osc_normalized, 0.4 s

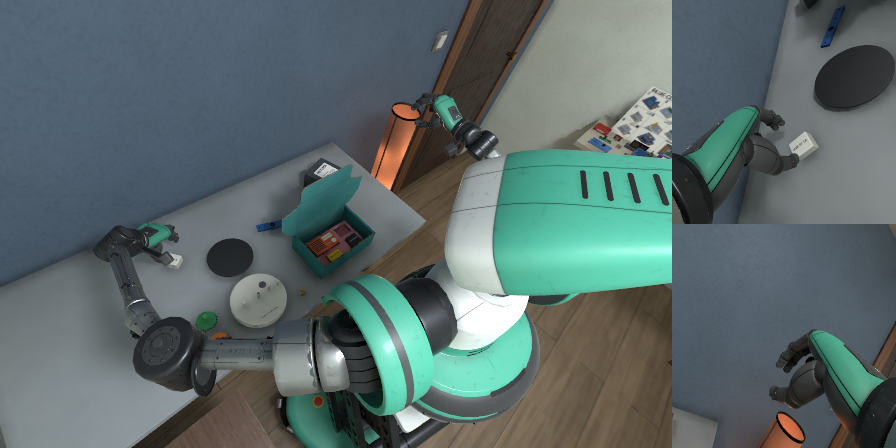R 544 -301 403, 81 15 -56, 55 10 83, 28, tips 14 16 124, 21 58 125, 4 59 125, -10 40 66, -21 39 60. L 549 479 78, 8 9 -99, -74 67 -1, 57, tips 19 -27 126, 21 -99 126, 4 -99 126, -10 -40 67, -21 -38 61. Base. Camera -63 390 904, 49 -40 -78, -47 -87 15

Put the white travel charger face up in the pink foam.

[0.000, 0.000, 0.000, 0.000, 0.000, 0.000, 0.42, 0.000, 0.000, 0.000, 0.000, 0.000, 0.000, 0.000, 0.000, 0.000, 0.000, 0.000, 0.000, 0.000, 0.000, 0.000, -0.009, 0.008, -0.199, -0.001, -0.001, 0.077, -0.17, 0.000, 0.000, 0.000, 0.000, 0.000, 0.000, 0.000, 0.000, 0.000, 0.000, 0.000, 0.000, 0.000, 0.000, 0.000, 0.000, 0.000, 0.000]
